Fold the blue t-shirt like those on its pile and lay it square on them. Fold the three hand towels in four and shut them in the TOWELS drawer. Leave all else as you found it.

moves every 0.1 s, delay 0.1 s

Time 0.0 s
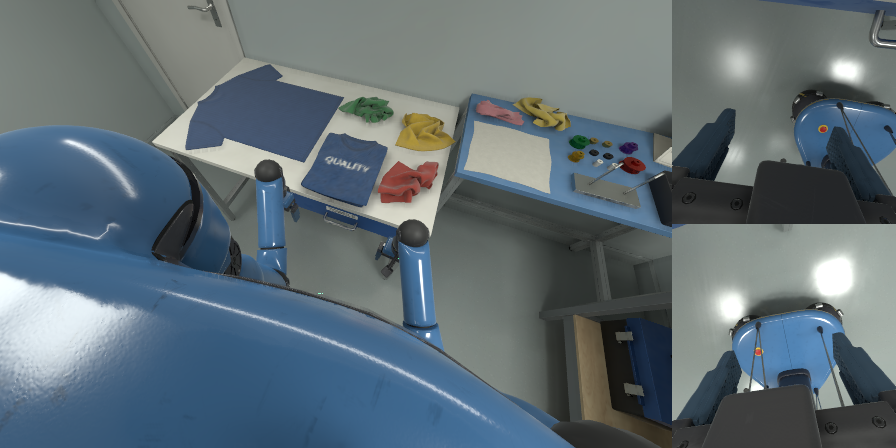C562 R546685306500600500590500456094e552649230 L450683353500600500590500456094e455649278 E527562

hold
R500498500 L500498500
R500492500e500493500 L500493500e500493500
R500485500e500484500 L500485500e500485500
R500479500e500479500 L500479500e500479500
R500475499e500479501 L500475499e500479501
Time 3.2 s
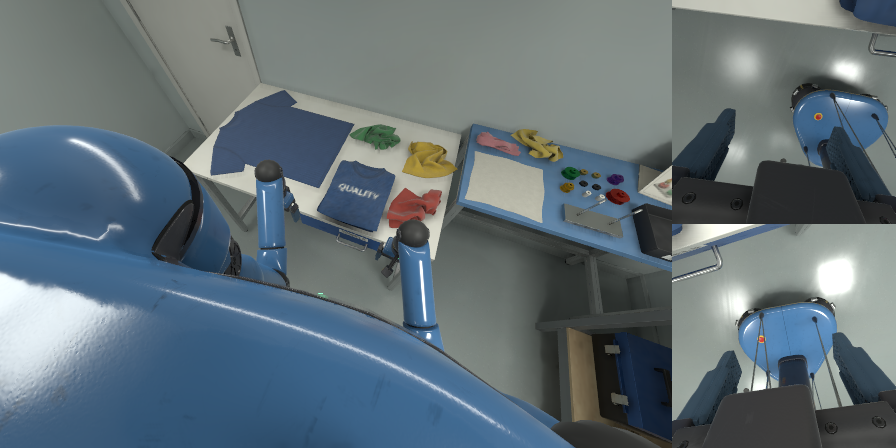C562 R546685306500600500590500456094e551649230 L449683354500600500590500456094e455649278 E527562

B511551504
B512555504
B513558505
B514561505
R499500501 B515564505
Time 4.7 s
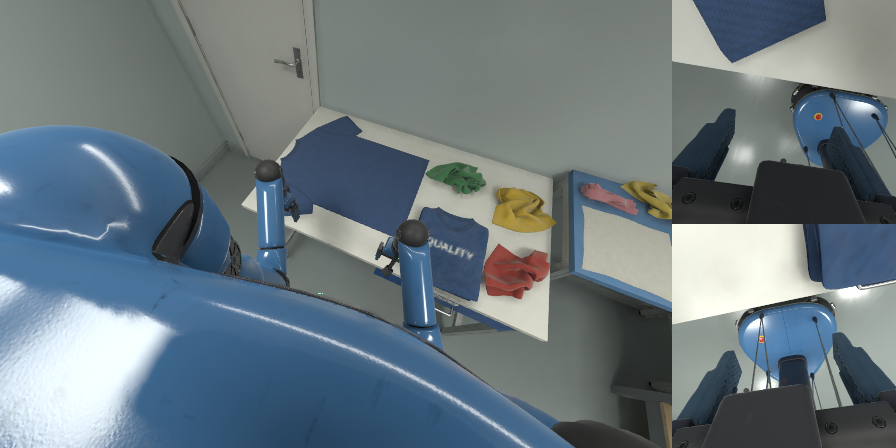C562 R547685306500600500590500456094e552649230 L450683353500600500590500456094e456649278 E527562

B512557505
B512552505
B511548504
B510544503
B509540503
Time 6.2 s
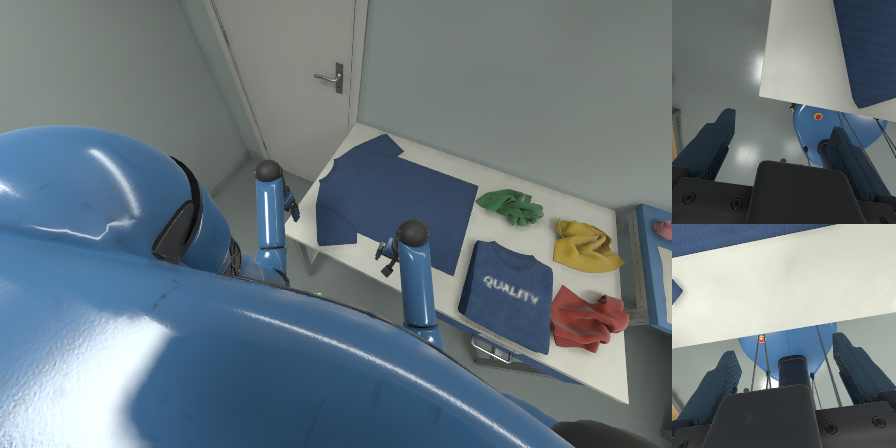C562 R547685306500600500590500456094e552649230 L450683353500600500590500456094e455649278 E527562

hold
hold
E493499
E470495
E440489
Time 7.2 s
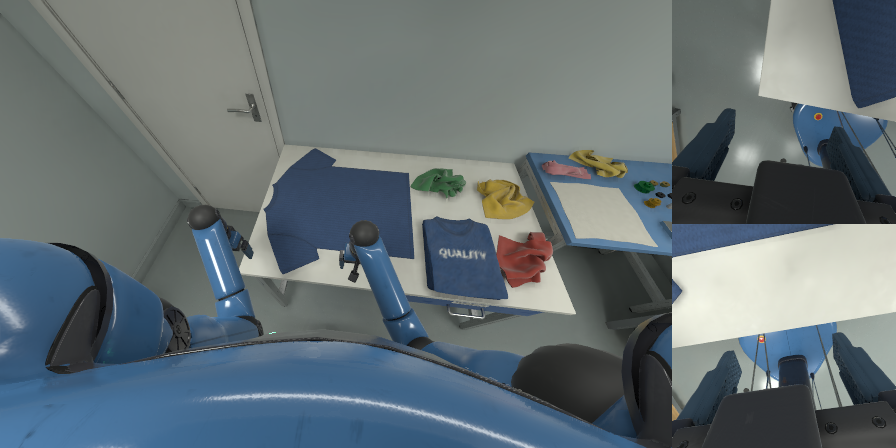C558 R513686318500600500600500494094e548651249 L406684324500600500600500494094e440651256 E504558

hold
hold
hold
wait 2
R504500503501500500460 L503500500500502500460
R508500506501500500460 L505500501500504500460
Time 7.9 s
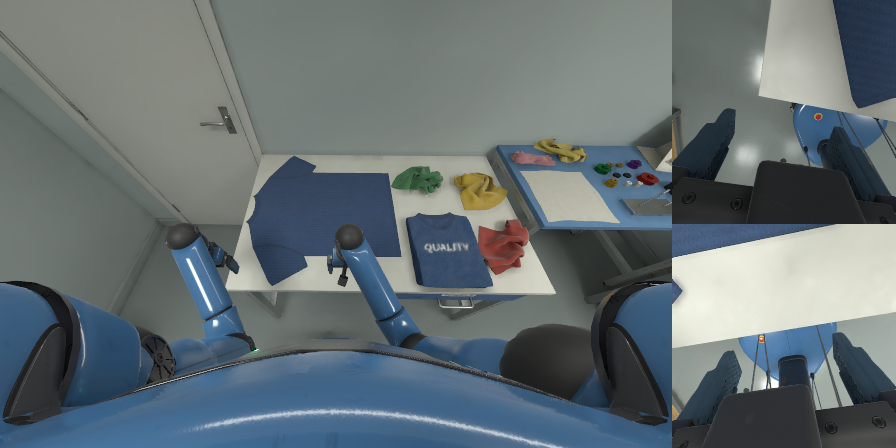C557 R507686318500600500600500501094e546651253 L399685316500600500600500501094e439651251 E500557

R509500507501500500460 L507500502500505500460
R510500508502500500500 L508500502500505500500
R511500509502500500500 L508500501500506500461
R512500510502500500466 L508500501500507500500
R513500511503500500500 L509500502500507500500
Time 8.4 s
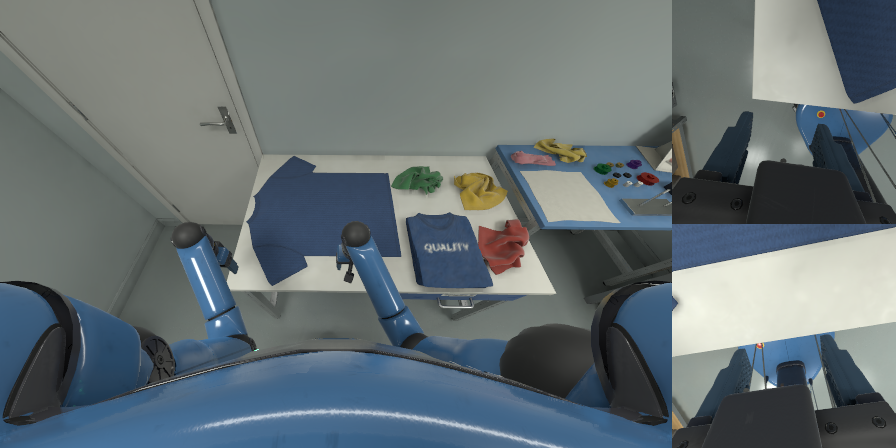C557 R512687322500600503600500501064e547651253 L403685317500600500600500492054e439651251 E500557

R514500512503500500500 L510500503500508500500
R516500513503500499500 L512501503500509500500
R518501515503500499500 L513502503500510500500
R519501516504500500500 L513502503500512500500
R520501516504501500500 L514502503500513500500
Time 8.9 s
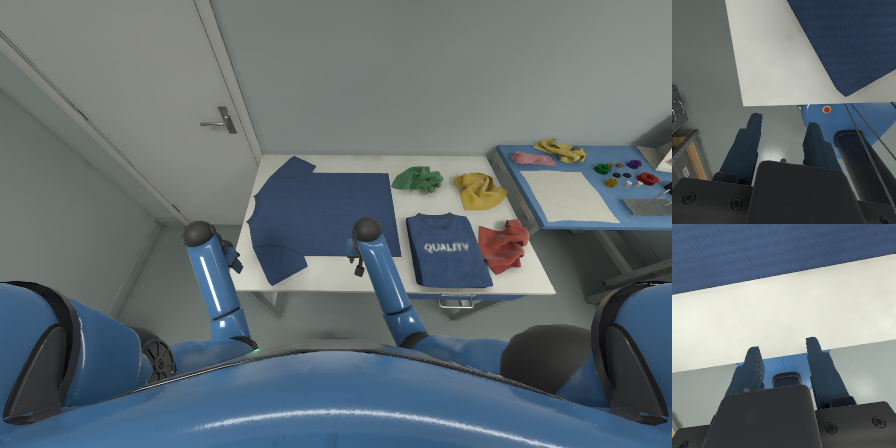C557 R520687329500600508600500501044e548651253 L409685319500600500597500475044e441651250 E500557

R520502517505501500500 L516503503500513499500
R521502518505500500500 L516504502500514499500
R522503517505500500500 L516505502500516500500
R523503517506500500500 L517506503500517500500
R523504517506500499500 L516507503500517500500
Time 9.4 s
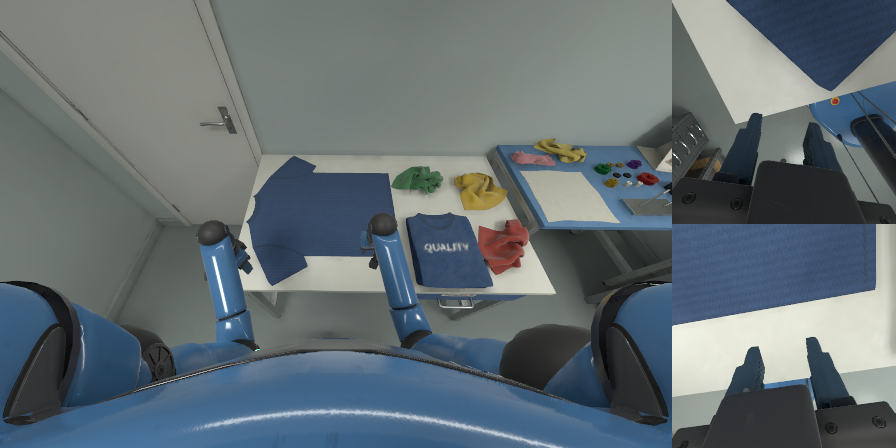C557 R531688339500599516600500500044e550651254 L417687320500600500587500450044e442652248 E500557

R522504516506500499500 L516507503501517500500
R521505515506500500500 L516508502501517499500
R520506513506500500500 L515508502500517499500
R519506511506501500500 L514509501500518500500
R519506510506501500500 L513509501500518500500
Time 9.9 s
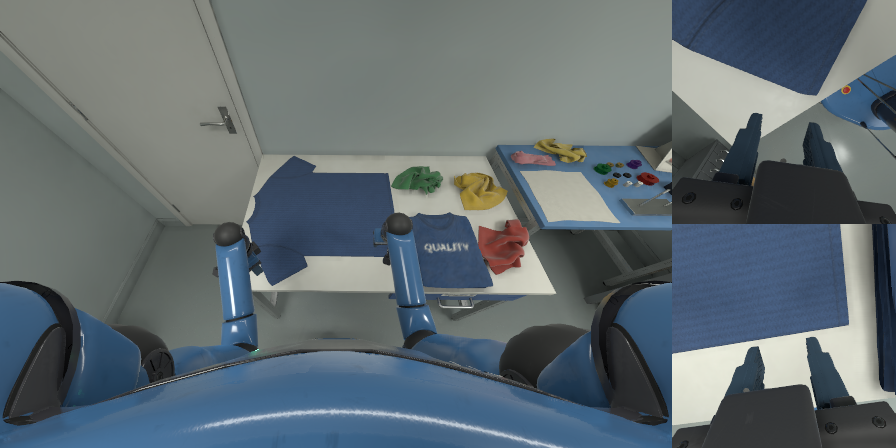C557 R543691348500596527600500501044e552651254 L426692322500600500566500425044e444652246 E500557

R517506508505500499500 L512509501500517500500
R515506506505500499500 L511509500500516500500
R514507504505500500500 L510509500500515500500
R512507503505500500500 L509508499500514500500
R510506502505500500500 L507509499500513500500
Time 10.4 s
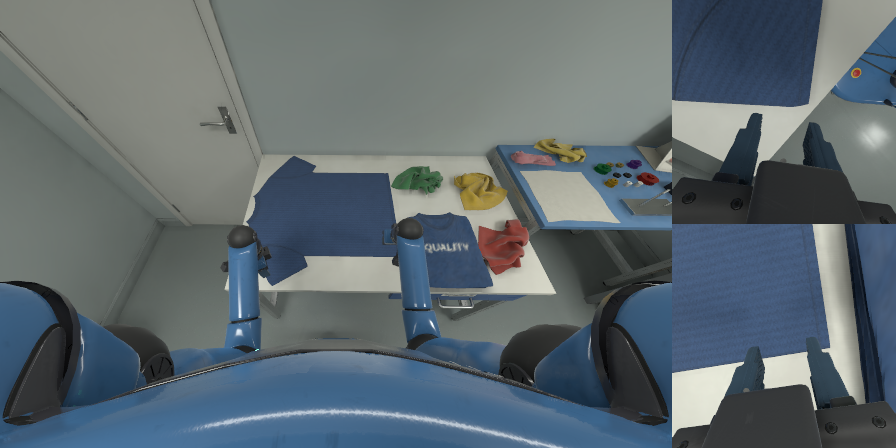C557 R552695352500593536600500500044e553651251 L433697322500600500539500408044e444652245 E500557

R510507500505501500500 L507511499500512500500
R509509500504500500500 L506511499500510499500
R507511500504500500500 L505511499501509499500
R506512500503500500500 L504511499500509500500
R504512500503500499500 L504510500500508500500
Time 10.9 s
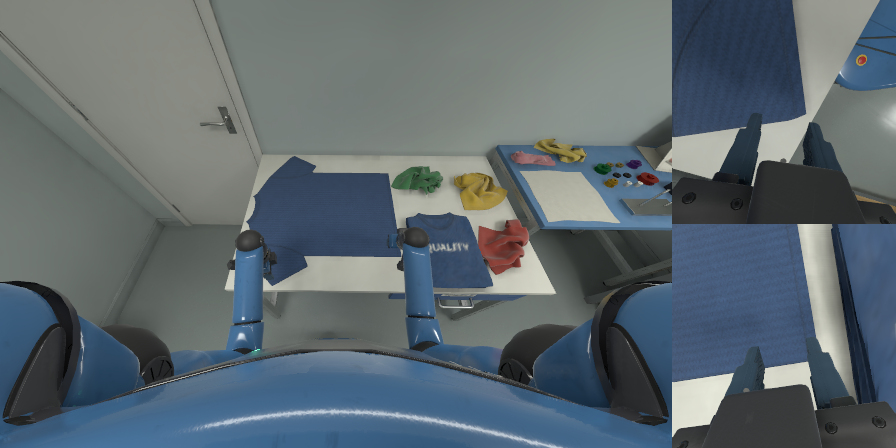C557 R558700353500590544600500500044e553652247 L436703322500600500518500402044e445652243 E500557

R504511500503500499500 L503509500500507500500
R503511500503500500500 L502508500500506500500
R503510500 L502507500501505500500
R503509499502500500500 L502507500501505500500
R503507500 L502506500500504500500
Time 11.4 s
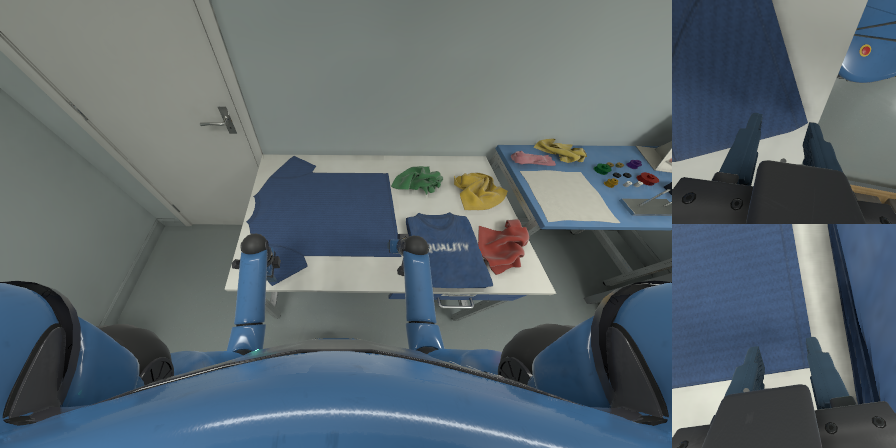C557 R560706353500588548600500500044e553652245 L438708322500600500505500400044e445652242 E500557

R502507500501500500500 L502505499500504500500
L501503500
hold
R500500500 L500500500
hold
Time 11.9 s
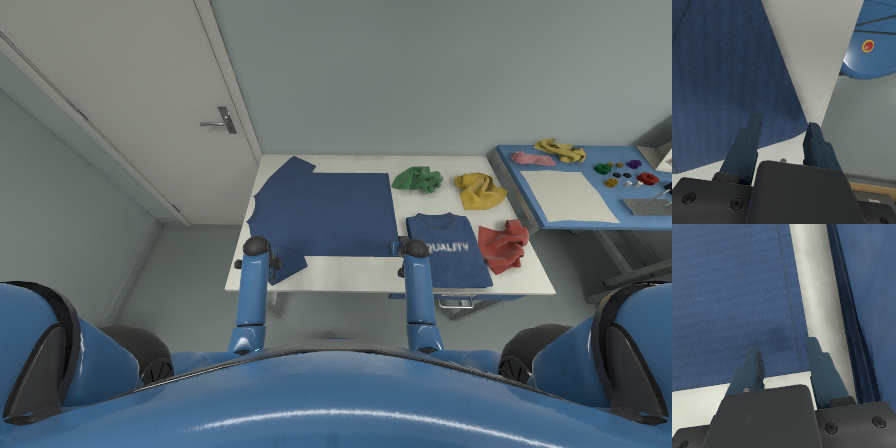C557 R561709353500587550600500500044e553652244 L438710322500600500500500400044e445652242 E500557

hold
R500502499 L499502499
R499504498 L498504499
R499505498 L498505499
R499505498501500500500 L498505499
R499505498 L498505499
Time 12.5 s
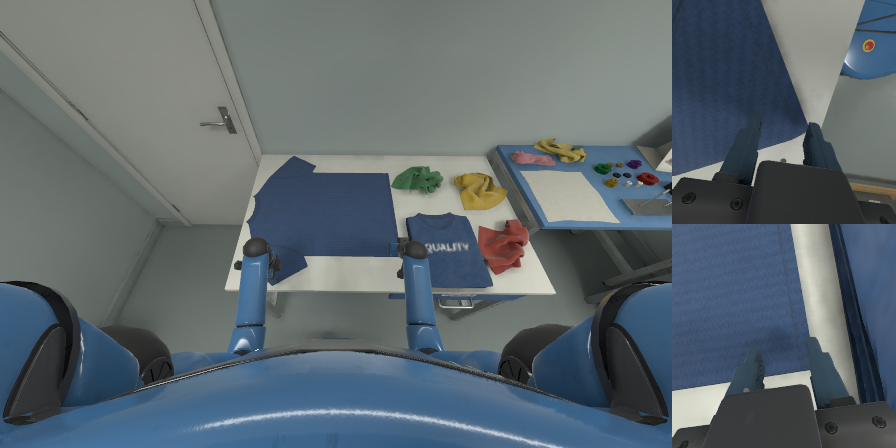C557 R560711352500587550600500500044e553652244 L438712322500600500500500400044e445652242 E500557

R499505498 L498505499
R499505499 L498505499
R499505499 L498505500
R500505498 L498505500
R500505498 L499505499
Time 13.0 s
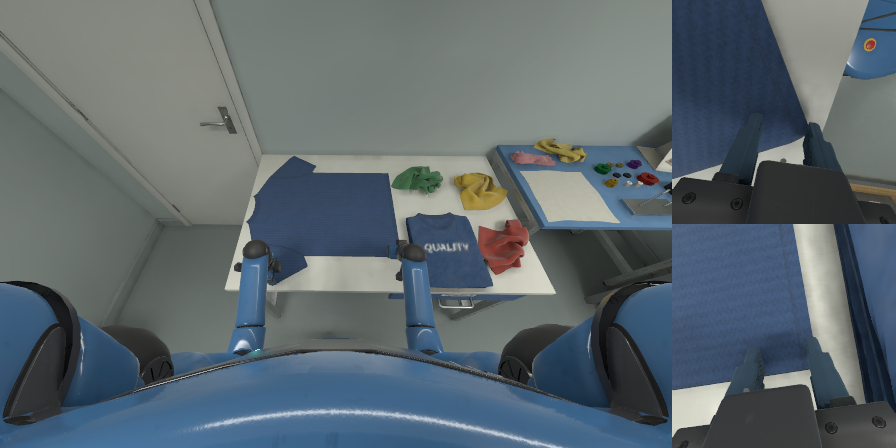C557 R560714351500586550600500500044e553652243 L437715321500600500500500400044e445652242 E500557

R499505498 L499505499499500500500
R499505498 L498505499
R499505498 L498504500
hold
R500500500
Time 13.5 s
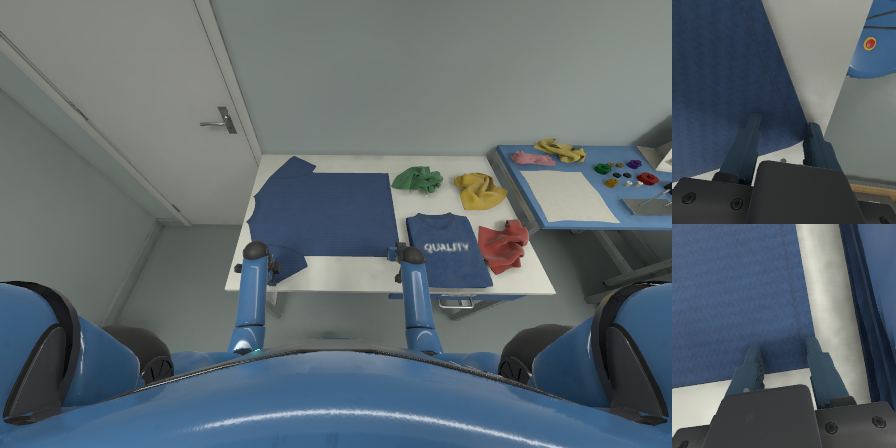C557 R559716350500586550600500500044e553652242 L436718321500600499500499400044e445652242 E500557

L500500500
hold
R500500500
R500501501 L500501500
R500502501 L500503500
R500502501 L500503500
R500503501 L500503500
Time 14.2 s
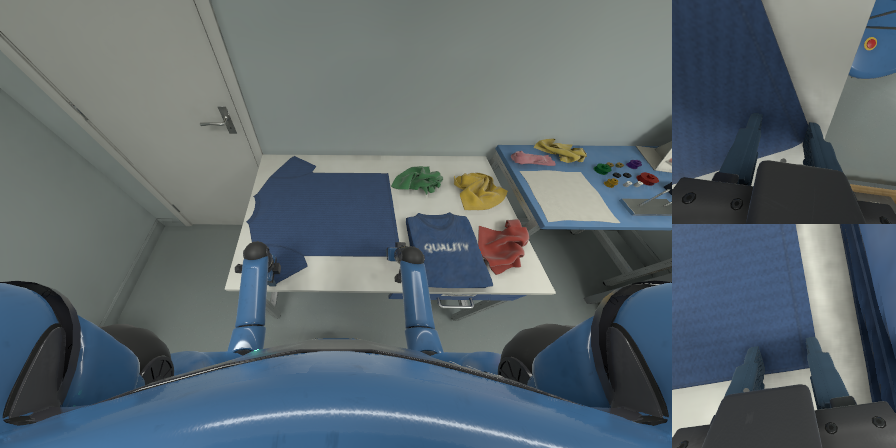C557 R559717351500586550600500500044e553652243 L436718321500600499500499400044e445652242 E500557

hold
R500503501
hold
hold
R500504501
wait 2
R500503501500500500497 L500503500500500500497
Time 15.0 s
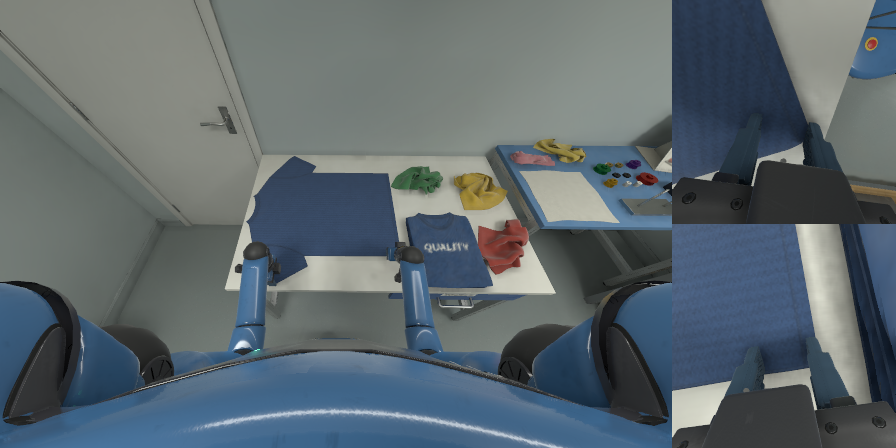C557 R559717352501586551600500500044e553652244 L436719322500600500500500400044e445652243 E500557

L500503500500500500496
R500504501 L500503500499500500508
R500504501499500501508
R500504500499500501497
L500503499500500500497
hold
R500504500499500500497
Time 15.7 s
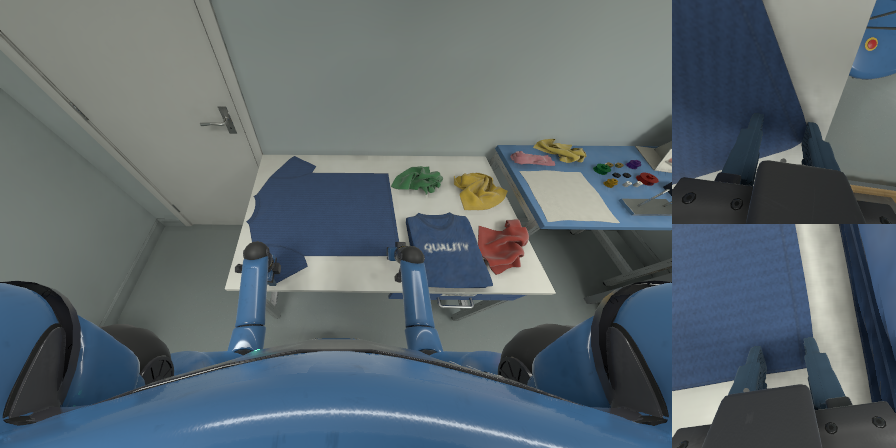C557 R560717352500586551600500500039e553652244 L436719322500600500500500400042e445652243 E500557

hold
R499504500500500500497 L500503500499500501497
hold
R500504500499500501497 L500503500500500500497
hold
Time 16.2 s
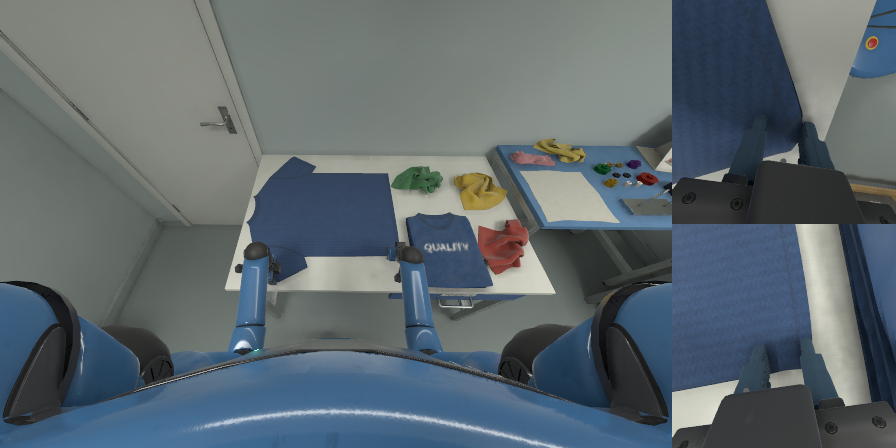C557 R560717352501586551600499500033e553652244 L436719322500600500500500400034e445652243 E500557

R500504500499500500497 L500503499499500500497
hold
R499504500500500500497 L500503500500500500497
hold
R500504499499500501497 L500503499499500500497
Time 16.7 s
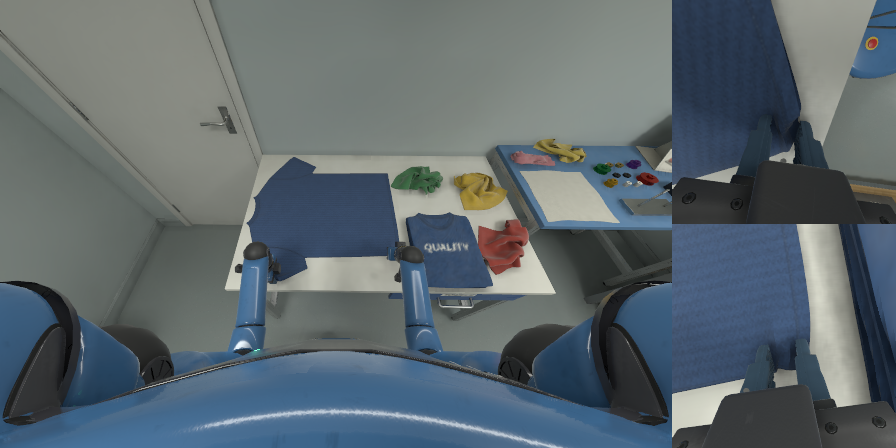C557 R560717352501586551600499500024e553652244 L436719322500600500500500400026e445652243 E500557

hold
R500505500499500500497 L500503500500500500497
hold
R499504500499500500497 L500503499499500500497
hold
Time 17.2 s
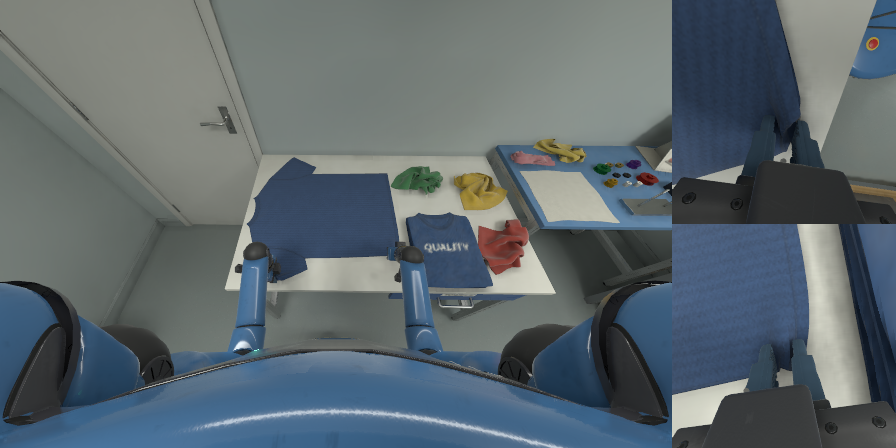C557 R560717352501586551600499500019e553652244 L436719322500600501499501400020e445652243 E500557

R500505500500500501497 L500503500499500500497
hold
R500504499499500500497 L500503499500499500497
hold
R500505500499500500497 L500503499499500500497
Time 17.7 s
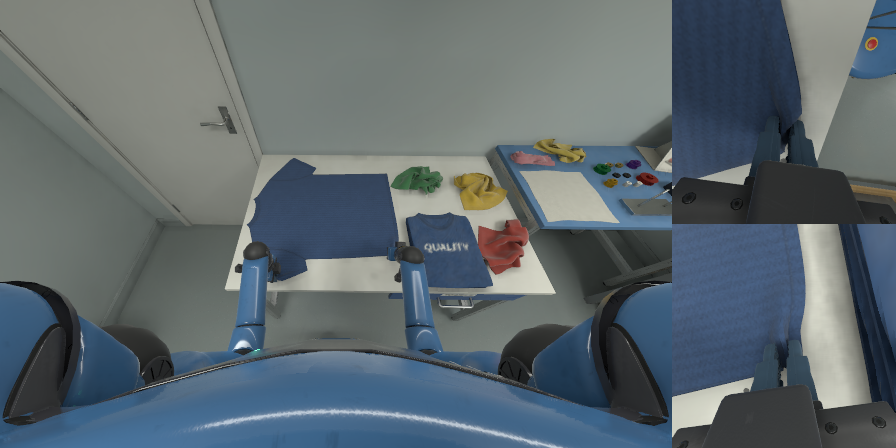C557 R560717352500586551600500500011e553652244 L436719322500600500500500400012e445652243 E500557

hold
R499504499499500500497 L500503500500500500497
hold
R500505500
hold
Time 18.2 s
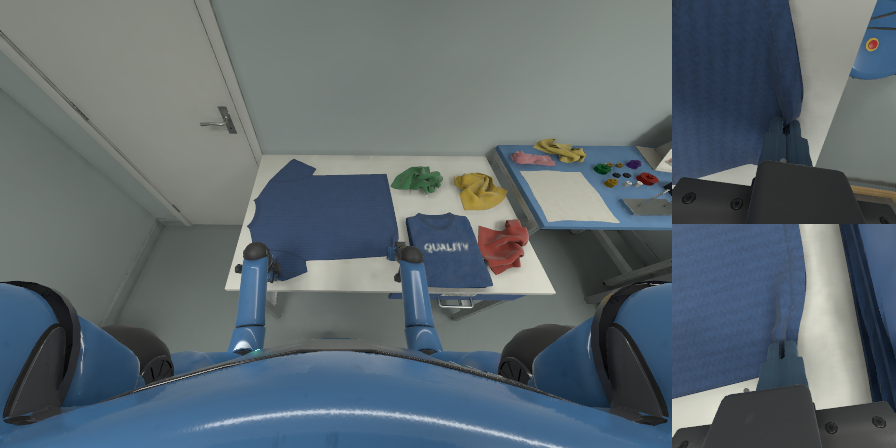C557 R559717352501586551600499500003e553652244 L436719322500600500500500400005e445652243 E500557

hold
R500504499499500501508 L500502499499500500496
L500503499499500500497
R500505500
L500503499499500500508
R500504499500500500508
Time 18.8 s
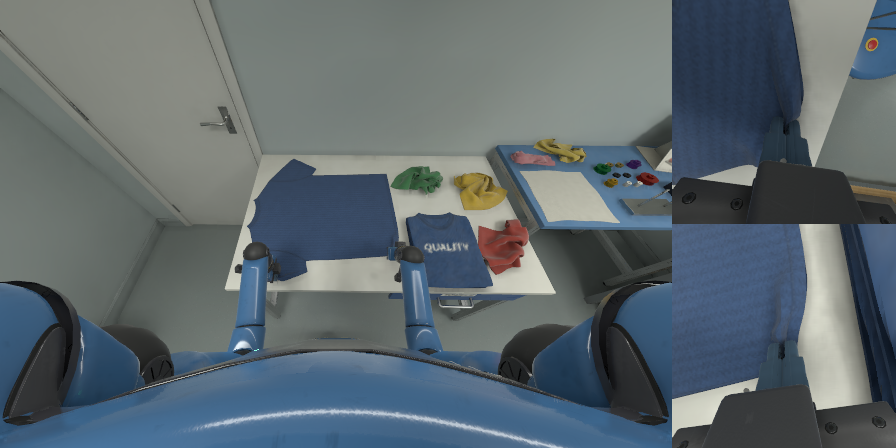C557 R559717352500586551600500500004e553652244 L436719322500600500500500400004e445652243 E500557

L500502500499500501508
R500505500499500500500
L500503500500500500500
R500504499
hold
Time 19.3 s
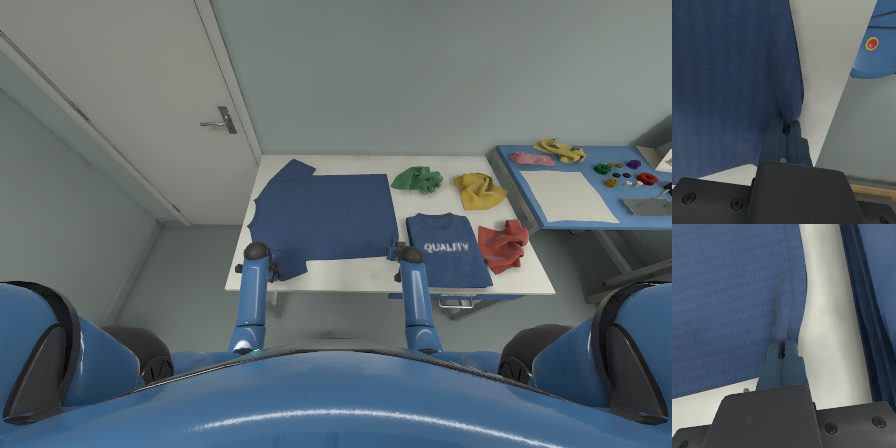C557 R559717352500586551600500500004e553652244 L436719322500600500500500400005e445652243 E500557

hold
hold
R500503496499500500504 L500501497499500500504
R499501493 L500499494
R499499490 L500497491
R498497488499500500500 L501495489
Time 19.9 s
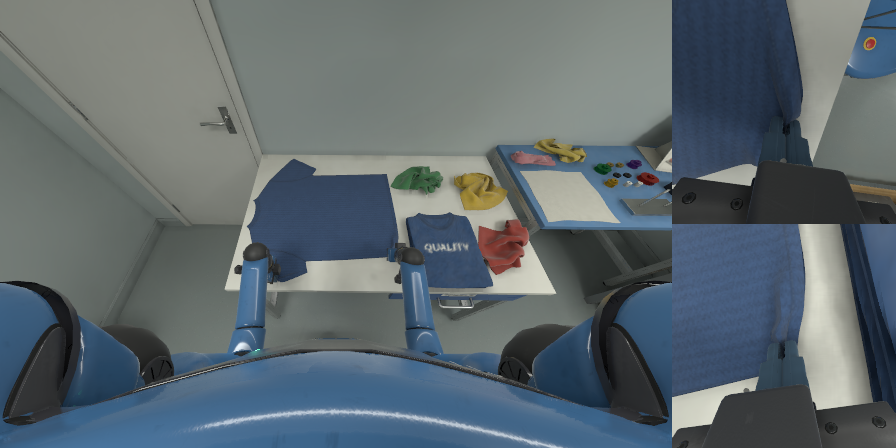C557 R559717350500586551600500500003e553652242 L436718319500600499500499400005e445652241 E500557

R498497486 L501496487
R498497483499500500500 L500498485
R498499480 L500499482
R498500478 L500499480
R498500474 L500500477
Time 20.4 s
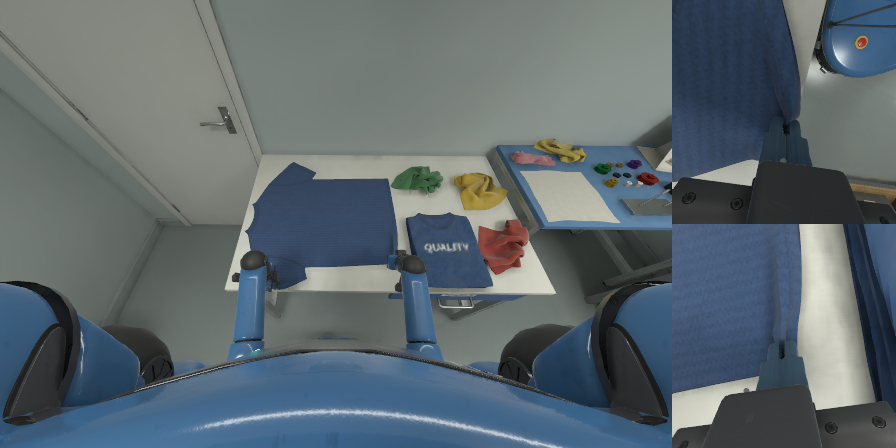C557 R558715341500587549600500500003e552652234 L436717311500600499500499400004e446652234 E500557

R498499471 L500500475
R497499470 L501500473
R497500469 L501500472
R497501469 L500500473
R498500470 L500500473
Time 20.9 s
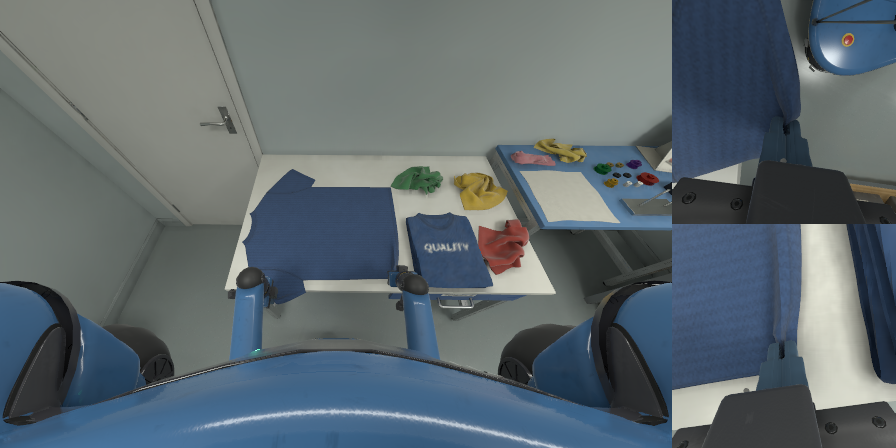C557 R557715324500587549600500500003e551649219 L437716297500600499500499400004e448650220 E500557

R498500472 L500500475
R498500473 L500500477
R498500476 L500500479
R499500479 L500500481
R499500483 L500501485
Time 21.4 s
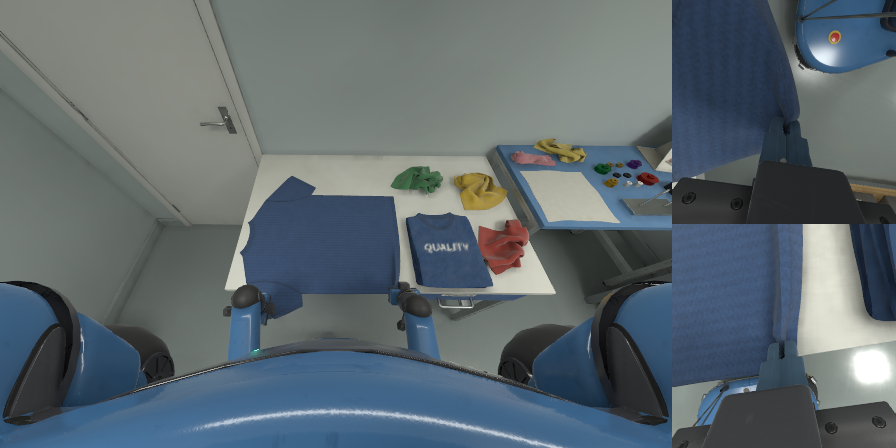C557 R556715310500587549600500500003e550644205 L437716285500600499500499400004e451646208 E500557

R499501486 L500500488
R500500489 L500500489
R500500491 L499500492
R500500495 L500500495500501500500
hold
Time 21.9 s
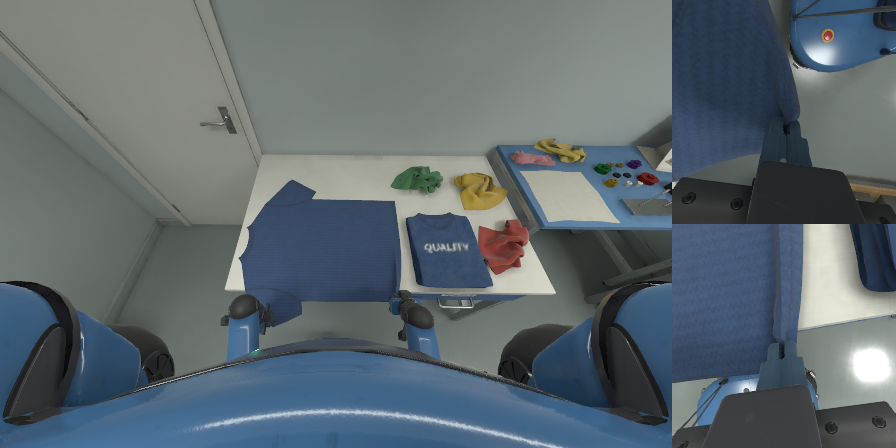C557 R556715303500587549600500500003e549641198 L437716279500600499500499400004e453643202 E500557

hold
hold
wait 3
R500496500499500500500 L499493500
R500493500498500499500 L499486501501499500500
R500491500497500499500 L500484502
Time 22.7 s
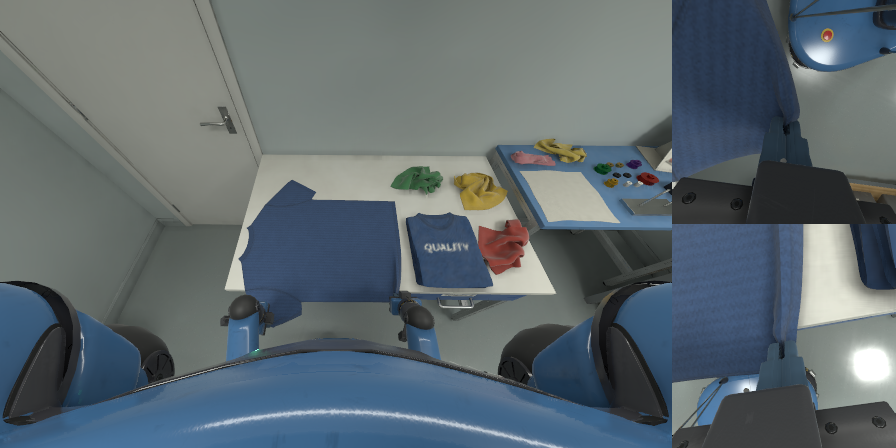C557 R556715303500587549600500500003e549641198 L437715279500600500499500400004e454643202 E500557

R500490501496500500500 L501483503
R500490503495501501500 L501481504501500500500
R500490504495501500500 L500480506
R500489504495500500500 L500479508502501500500
R500487505494500500500 L500477511502501500500
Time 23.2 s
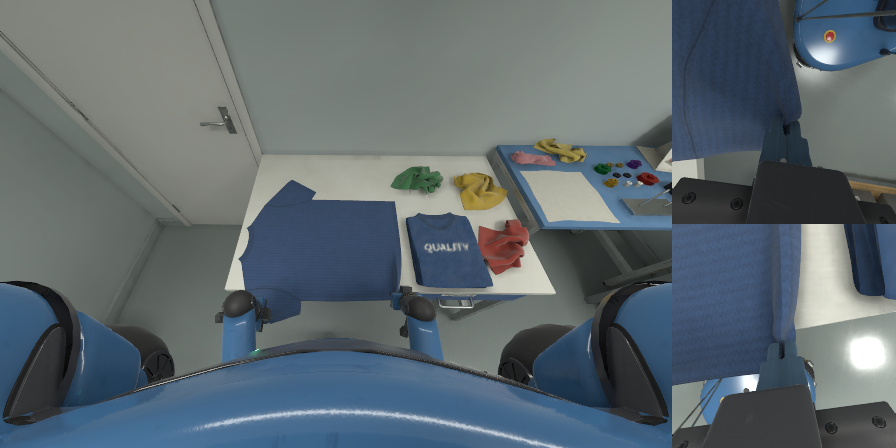C557 R556709304501591542600500499003e551642201 L437705281500600502500502400004e453643202 E500557

R501487507494500500500 L501475515503500500500
R501486510493500500500 L501474519504500500500
R500486513492500500500 L501474523505500500500
R500486515492500500500 L501473529505500500500
R501486517491500500500 L501474535505500499500
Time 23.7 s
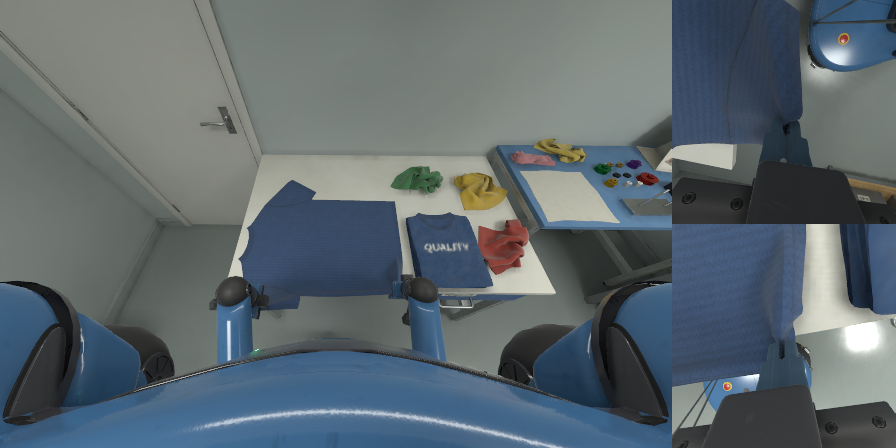C557 R556702309501595531600499499003e551647211 L437691290500600509500509400004e451645207 E500557

R501487519491500500500 L501476540506500499500
R501489522490500500500 L501479545506500500500
R502490525490500501500 L501482548505500500500
R502493526490500501500 L501487552504500500500
R502496527490500500500 L502492555
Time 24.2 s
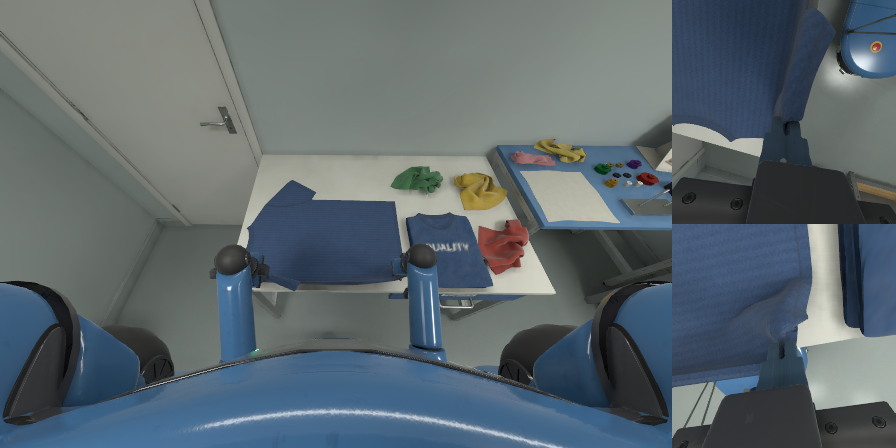C557 R556695320500599514600500499003e553652233 L437679312500598519500519402004e447651228 E500557

R501499528489500500500 L502498556
R501501528489500500500 L501503555499500500500
R501504526490500500500 L501508553498500500500
R501507524491500500500 L502513550497500500500
R502509522491500500500 L502518545496500500500
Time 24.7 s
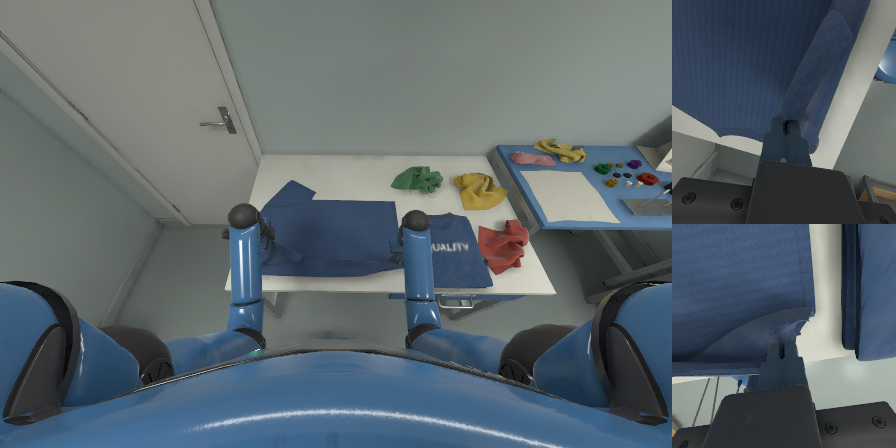C557 R557696334500600493600500499003e554650260 L438679342500598518500518402004e444650258 E500557

R502511520491500500500 L501521541495500500500
R501512518492500500500 L501524535495500500500
R501512515493500500500 L501526530495500500500
R501512512493500500500 L500526525496500500500
R501513510493500500500 L500526520496500500500
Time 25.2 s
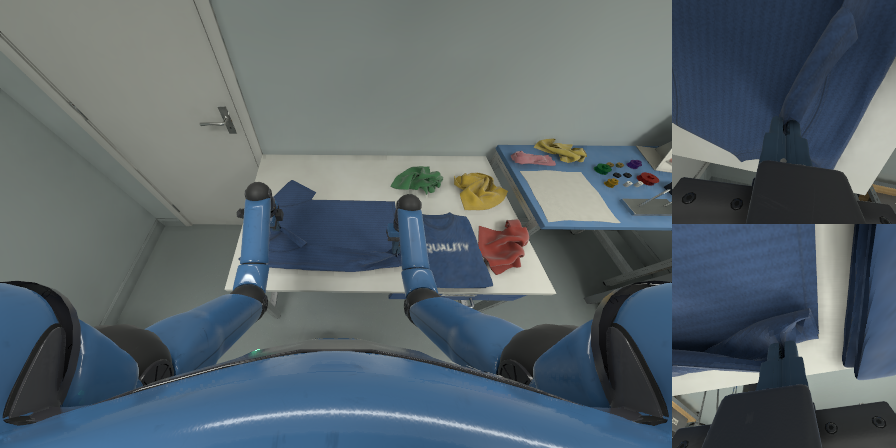C557 R557702345500597476600500500003e554644279 L439691364500600507500507400004e443643280 E500557

R500512507494500500500 L500525514497500500500
R500512506495500500500 L500524511498500500500
R500511504495500500500 L501522508498500500500
R500510503496500500500 L501520506
R500509503496500500500 L500518504
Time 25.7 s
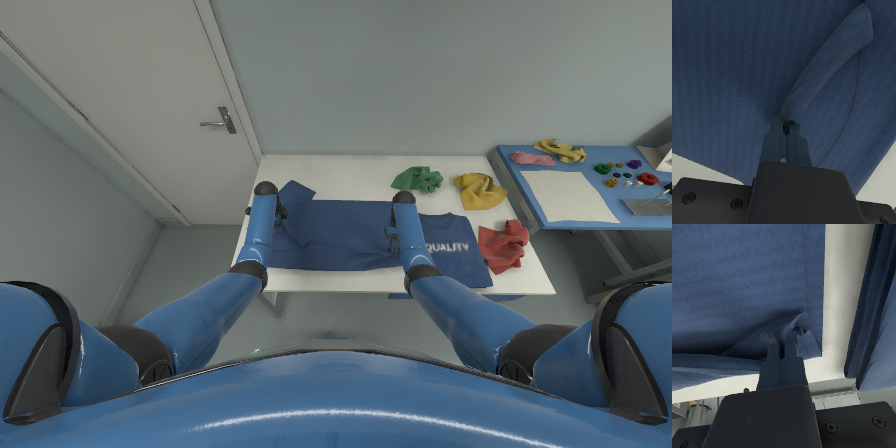C557 R558709349500594465600500500003e555637292 L439704373500600501500501400004e443635293 E500557

R500509502496500500500 L500517503499500500500
R500508501497500500500 L500516502
R500507500497500500500 L500514501
R501504500 L500509500
L500502500
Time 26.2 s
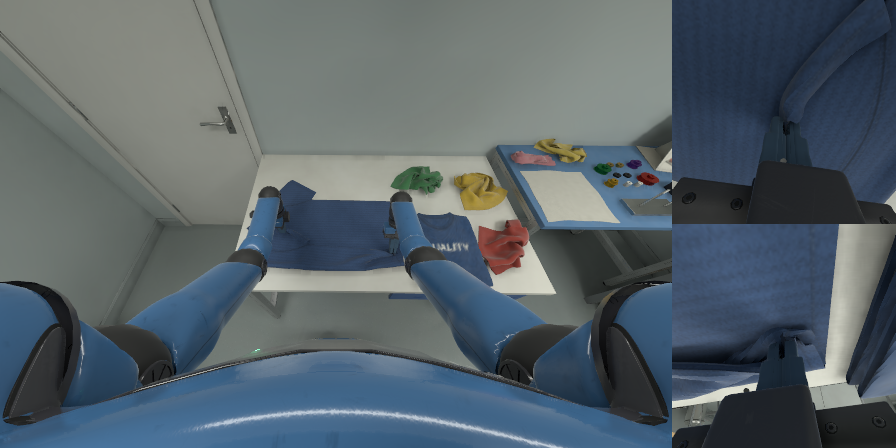C557 R558714350500591458600500500003e555630301 L439714374500600500500500400004e442631298 E500557

hold
hold
hold
hold
R500500500500501500530 L500500500500500500530
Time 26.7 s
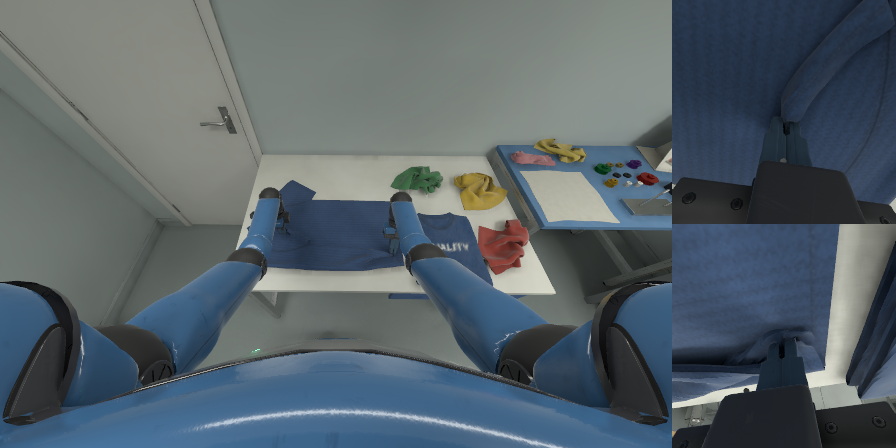C557 R558714350500591458600500500003e555629302 L439715374500600500500500400004e442631299 E500557

hold
R500500500500500500500
hold
hold
hold
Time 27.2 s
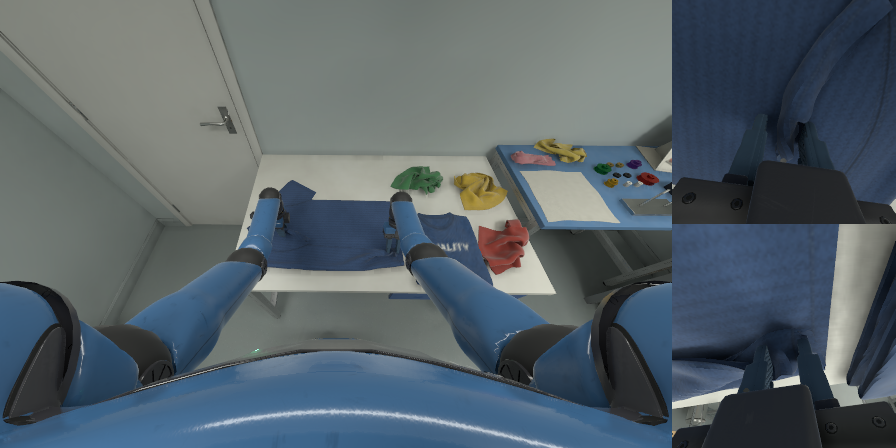C557 R558714350500591458600500499033e555629302 L439715374500600500500500400034e442631298 E500557

hold
hold
R500499499
hold
R500498501501500500500 L500498500
R500495503503500500500 L500496501
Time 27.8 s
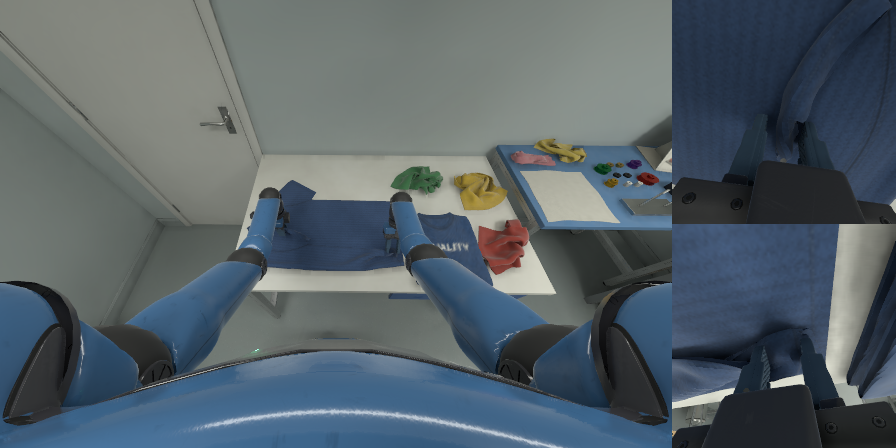C557 R558714350500591458600500499033e555629301 L439715374500600500500500400034e442631298 E500557

R499493504504500500500 L501493502
R499491504506500500500 L501491503
R500488505508500500500 L501490504
R500486507509500500500 L501487504
R500484509510497501500 L502485505501500500500
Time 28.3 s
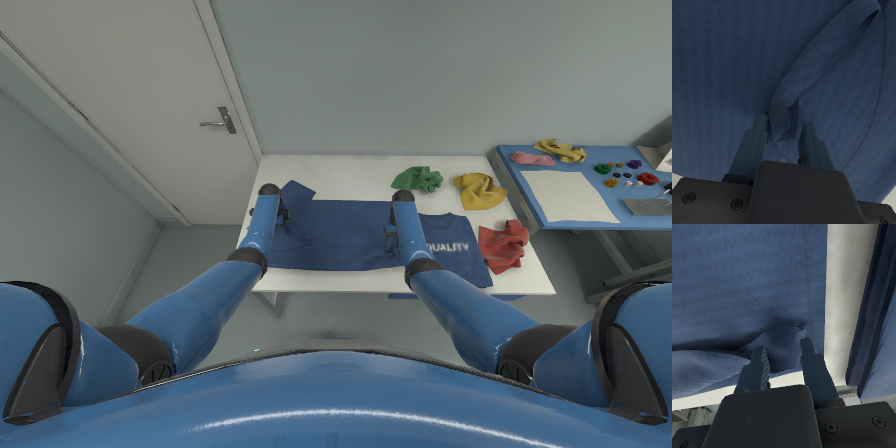C557 R557709353500595468600500499033e555635294 L439710376500600500500500400034e442631299 E500557

R501483511510491501500 L502485506
R503483512510487501500 L501484507503500500500
R503482513510485501500 L501484507504500500500
R504483514510484501500 L501485506504500500500
R504484514510484501500 L501485507504500500500
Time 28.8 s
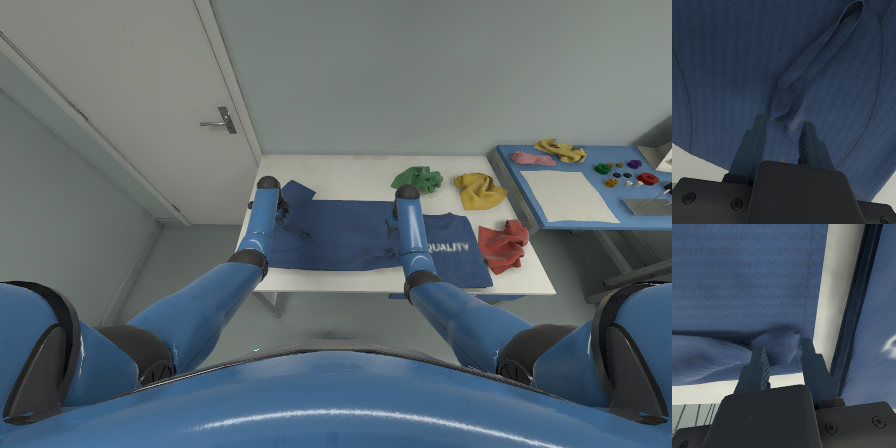C557 R558700359502599488598500520033e554640287 L440702380500600505500505400034e443632298 E500557

R504486513509486501500 L501487506504500500500
R504488511508488501500 L501489506504500500500
R504491510507489501500 L500492505503500500500
R504493508506491501500 L500493503503500500500
R503494507505493501500 L500495502
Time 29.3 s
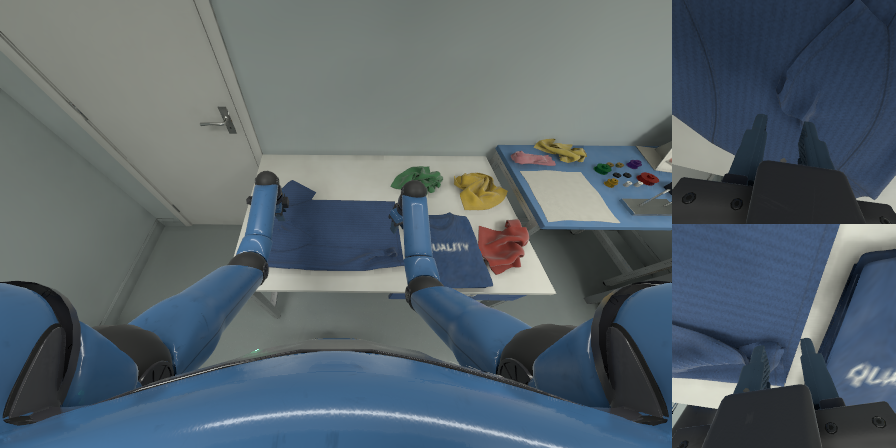C557 R561693366501600504590498543033e555641284 L440696383500599512500512401034e443633296 E500557

R502496506504495500500 L500496502502500500500
R501498504502497500500 L500497502
R501499501
hold
hold
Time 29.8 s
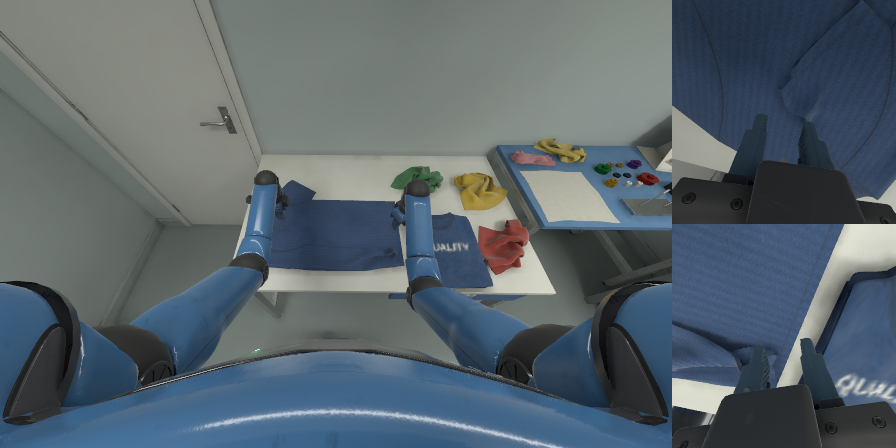C557 R562692368500600508587496549033e556641284 L440694384500599514500514401034e443633295 E500557

hold
B501500499
B505501496
B510502491
B515503486
B519503482
B523504479
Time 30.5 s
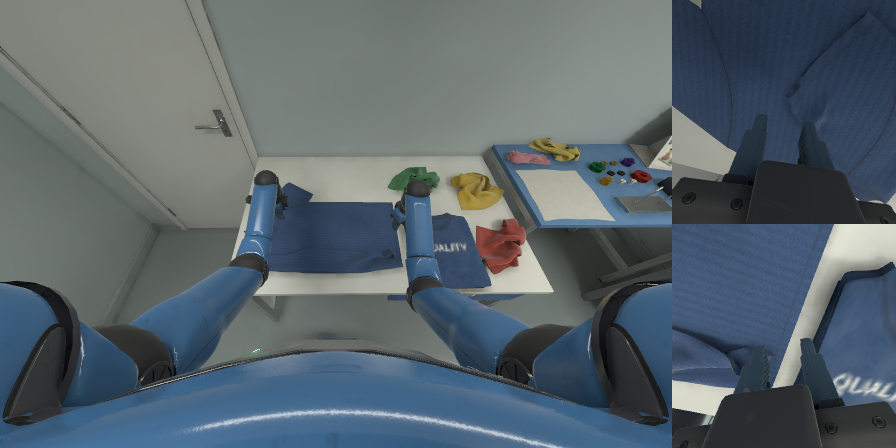C557 R562691369500600509587496549033e556642285 L440694384500599514500514401034e443634296 E500557

B526505475
B529505473
B530505471
B531505471
B531505470
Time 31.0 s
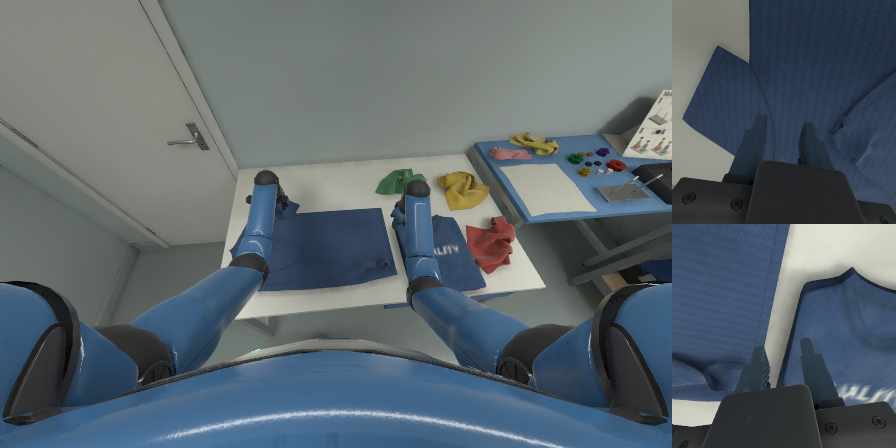C557 R562692368500600508587496549033e556641284 L440694384500599514500514401034e443633296 E500557

B531505471
B529505473
B527505475
B523504478
B519504482
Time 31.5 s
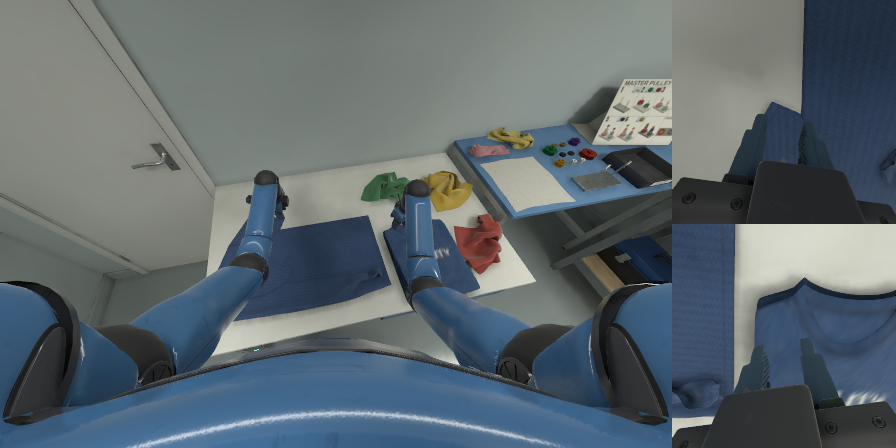C557 R562692368500600508587496549033e556641283 L440694383500599514500514401034e443633295 E500557

B515503486
B511502490
B505501495
hold
L500498498
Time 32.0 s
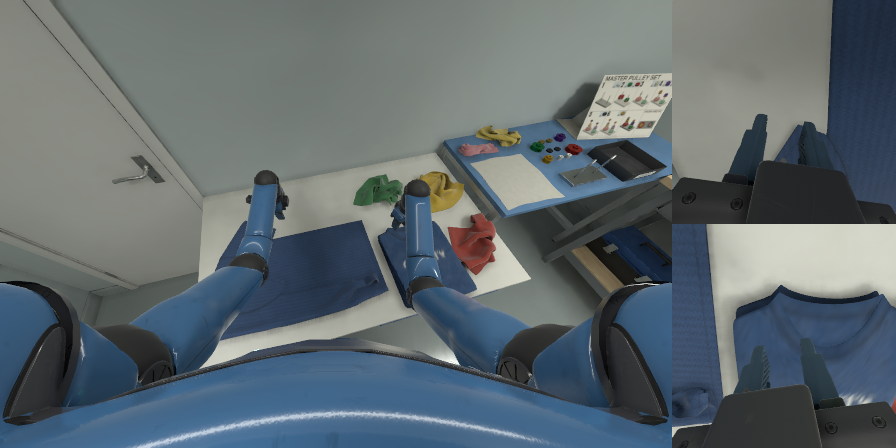C557 R562692368500600508587496549033e556641283 L440694383500599514500514401034e443633295 E500557

hold
hold
hold
R500500501500500500505 L500500501500500500506
R498499501500498500500 L498499500
